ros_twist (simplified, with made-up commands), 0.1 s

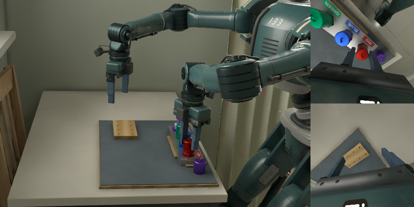R 538 -196 118, 0 0 -100, -43 -90 0, 110. L 346 93 69, 0 0 -100, -47 88 0, 41. Base. Camera 625 1305 622, -13 -93 -33, -99 12 5

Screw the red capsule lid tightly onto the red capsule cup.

right_twist: {linear: {x: 0.000, y: 0.000, z: 0.000}, angular: {x: 0.00, y: 0.00, z: 0.00}}
right_gripper: {position: 0.110}
left_twist: {linear: {x: 0.000, y: 0.000, z: 0.000}, angular: {x: -0.01, y: 0.00, z: 2.09}}
left_gripper: {position: 0.041}
cmd_vel: {linear: {x: 0.000, y: 0.000}, angular: {z: 0.00}}
